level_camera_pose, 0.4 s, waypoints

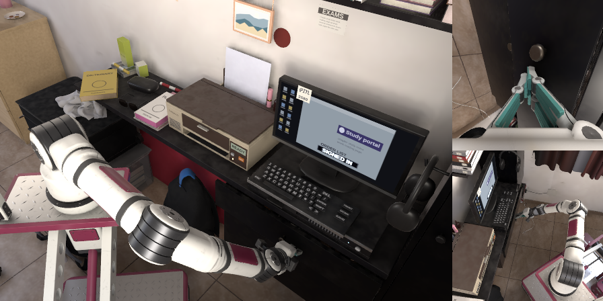R 226 1011 638, 49 64 58, 42 -76 49, 0. Camera 1675, 0 67 74, 100 -1 0
R557753410549564558542424549000

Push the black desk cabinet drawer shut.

R562753416550564558542423549000
